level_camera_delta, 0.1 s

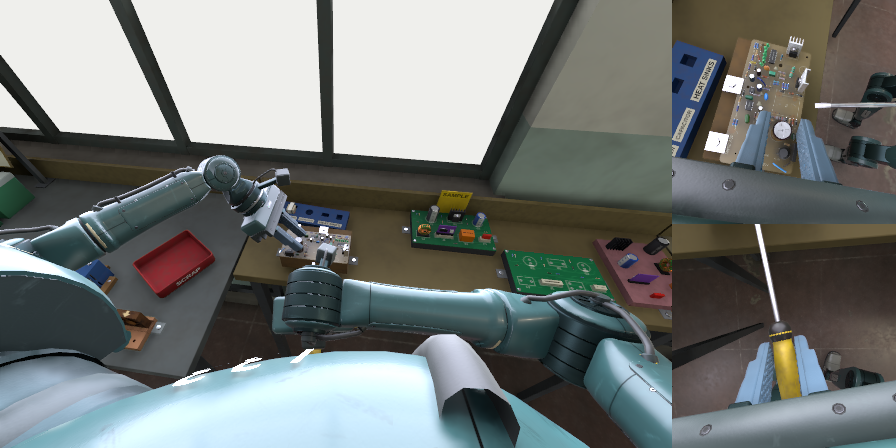R -39 496 209, -6 96 27, 100 5 5, 22. L -83 494 399, 61 79 -8, -13 0 -99, 28. Base. Head 19 48. Camera 1380, 0 75 67, 100 0 0

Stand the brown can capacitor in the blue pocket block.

R500500500500500500478 L500509500500500500500 B500500500
